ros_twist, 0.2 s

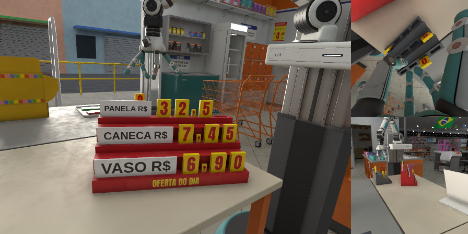R 556 -333 270, -1 1 -100, -6 -100 -1, 22, tips 0 -19 147, 113 -36 129, 11 15 147, -11 15 146, -112 -36 130. Base. Camera 924 474 338, -50 -82 -26, -86 51 6

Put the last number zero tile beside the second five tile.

twist: {linear: {x: 0.059, y: -0.213, z: -0.067}, angular: {x: 0.00, y: -0.01, z: 0.22}}
gripper: {position: 0.022}
thumb: {thumb_x: 0.000, thumb_y: 0.000, thumb_z: 0.000}
index: {index_x: 0.000, index_y: 0.000, index_z: 0.000}
middle: {middle_x: 0.000, middle_y: 0.000, middle_z: 0.000}
ring: {ring_x: 0.000, ring_y: 0.000, ring_z: 0.000}
little: {little_x: 0.000, little_y: 0.000, little_z: 0.000}
cmd_vel: {linear: {x: 0.000, y: 0.000}, angular: {z: 0.00}}
